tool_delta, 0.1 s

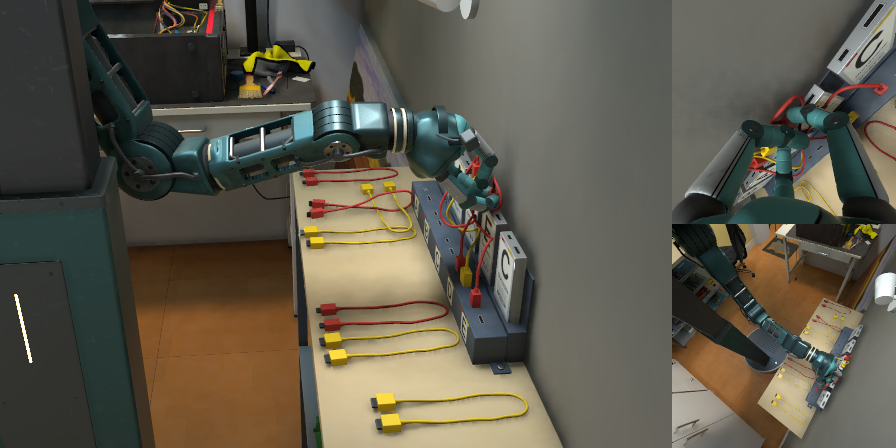R 219 516 1036, 75 66 6, -66 75 -6, 17, tips 0 22 124, 11 6 149, -13 7 150. Base. Camera 688, 0 48 88, 100 0 0

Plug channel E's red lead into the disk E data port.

R500508505499500500485t500500499i480489487m521488486 B500500500
